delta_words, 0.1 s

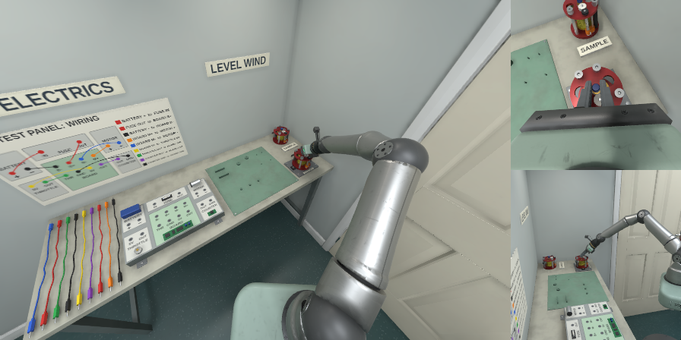R 279 612 755, -17 71 68, 97 0 25, 14. Head 2 45. Camera 719, 0 71 70, 100 0 0

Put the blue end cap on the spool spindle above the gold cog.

R right 0 tipnear 1 close 14
